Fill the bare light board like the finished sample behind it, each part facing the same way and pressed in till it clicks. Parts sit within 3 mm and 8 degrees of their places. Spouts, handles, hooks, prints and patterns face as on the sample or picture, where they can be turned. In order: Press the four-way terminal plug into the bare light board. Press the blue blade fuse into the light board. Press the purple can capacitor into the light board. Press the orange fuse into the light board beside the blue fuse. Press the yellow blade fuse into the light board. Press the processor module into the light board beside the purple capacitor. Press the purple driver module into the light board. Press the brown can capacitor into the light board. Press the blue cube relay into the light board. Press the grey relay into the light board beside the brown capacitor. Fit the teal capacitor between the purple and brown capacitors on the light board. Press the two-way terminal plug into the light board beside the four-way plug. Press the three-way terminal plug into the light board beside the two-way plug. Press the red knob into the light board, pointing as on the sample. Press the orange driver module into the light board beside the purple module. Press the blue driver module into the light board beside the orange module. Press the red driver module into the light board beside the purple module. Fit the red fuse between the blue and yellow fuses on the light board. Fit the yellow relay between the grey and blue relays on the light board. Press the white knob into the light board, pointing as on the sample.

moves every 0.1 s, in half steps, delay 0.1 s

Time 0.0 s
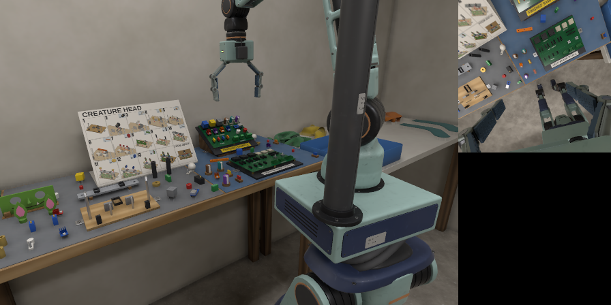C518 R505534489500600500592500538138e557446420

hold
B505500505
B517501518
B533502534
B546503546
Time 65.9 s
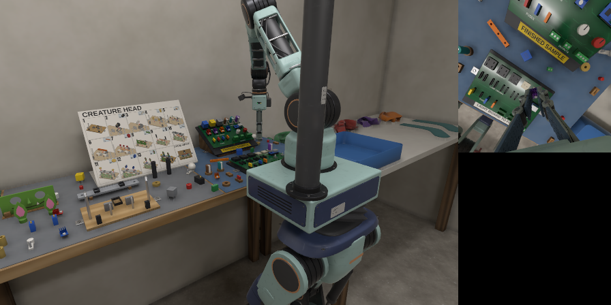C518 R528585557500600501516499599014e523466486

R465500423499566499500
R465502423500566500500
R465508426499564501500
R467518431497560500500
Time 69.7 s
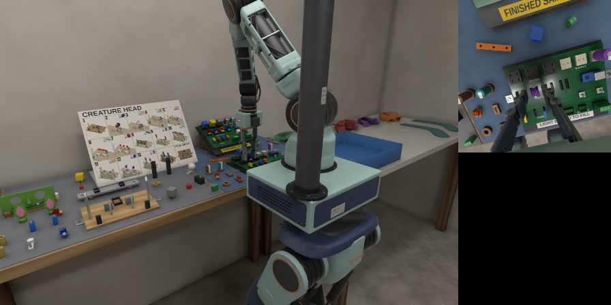C518 R517598531500600499582501557036e510464471

R490454504
R472432511500504500500
R439438514499510499500e481496466
R402468517499514499500e454518478
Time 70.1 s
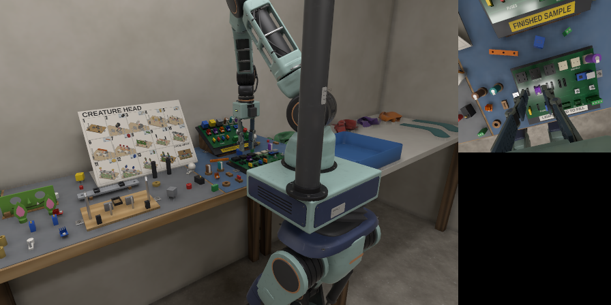C518 R512586532499600500583501555036e512461466

R378494501500516500500e445526478
R370502472500518500500
R385500436501520499500
R407500409500520500500
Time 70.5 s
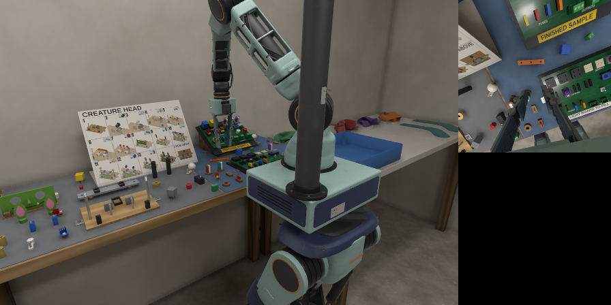C518 R487584529501600499590500544036e502465460

R435510407501516501500
R466530433501510501500
R484540463499506501500e483510486
R495536486e482514501
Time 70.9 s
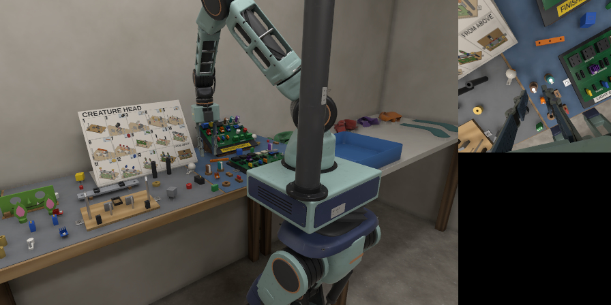C518 R475588512501600500594499535036e498464447

R499524496
R501510499
hold
hold
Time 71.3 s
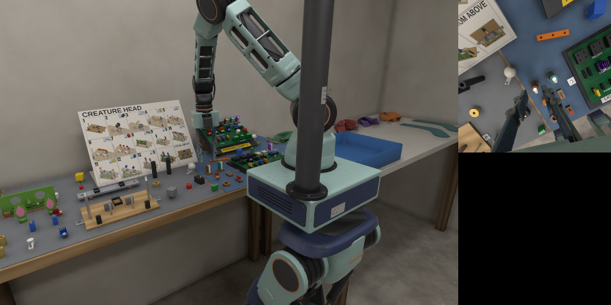C518 R475593511501600500594500534036e495466447

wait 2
R501508501500498500500
R501518501
R500532500500498500500
R499542499
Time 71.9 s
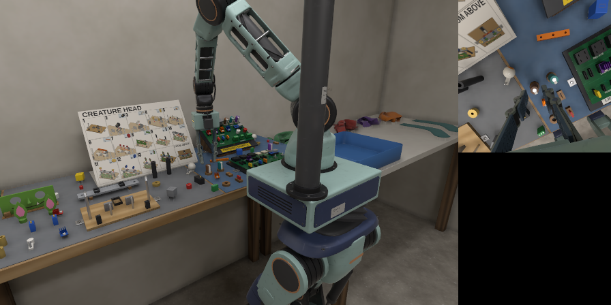C518 R475594511500600500594500535036e495467448

R500536500
R500524500
hold
hold
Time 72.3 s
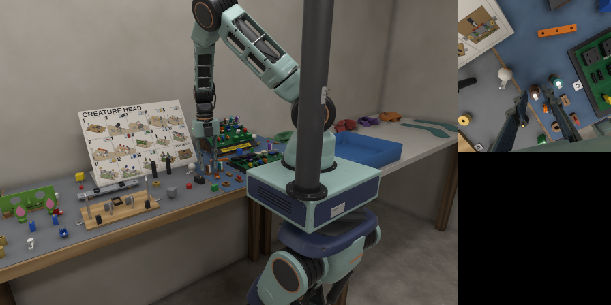C518 R475602511501600499594500535036e492470451

R500500500
hold
R500500500500500500464
hold
hold
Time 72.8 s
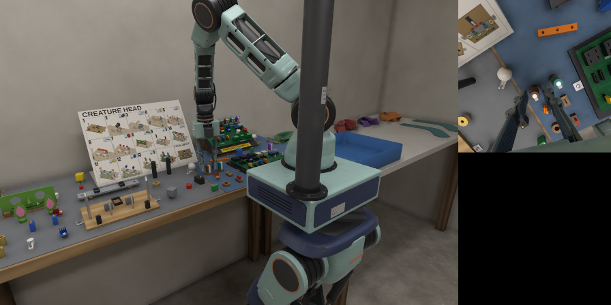C518 R475602511500600500594500535033e492470451

hold
hold
hold
hold
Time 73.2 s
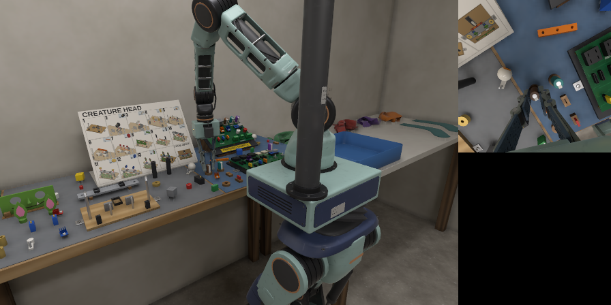C518 R475602511500600500594500535020e492470451

hold
R500498500
R501484501
R507464504
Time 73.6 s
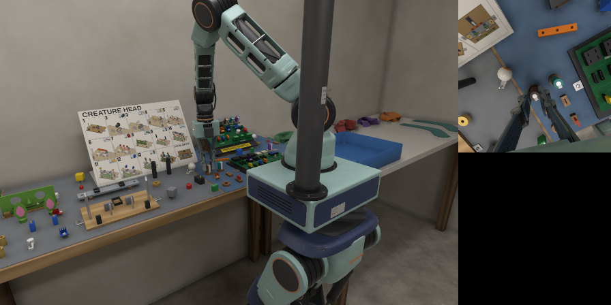C518 R475602511500600500594500535020e492470451

R525436517
R549418536
R577432559e541474516
R596460577
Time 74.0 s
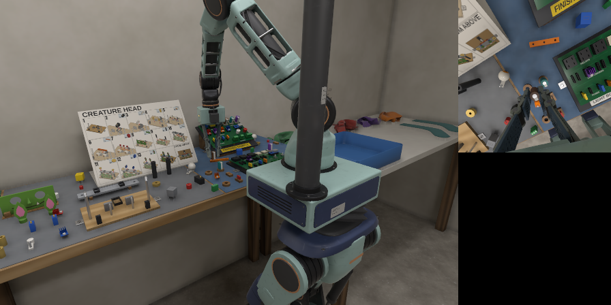C518 R482587517500600500593500536020e499463450

R606486584
R610496586501502499500
R610500583501502499500e519514568
R609502584e517520572
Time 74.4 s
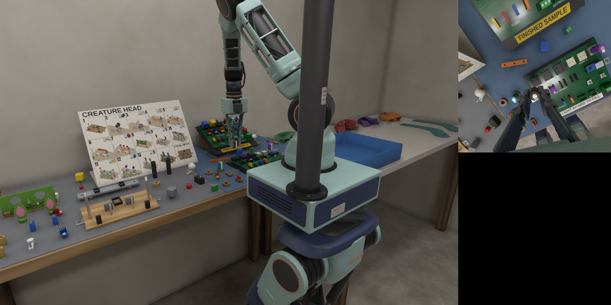C518 R505584535500600499594500535020e506463462

R602510580e520524573
R586518567
R561532546
R531544526
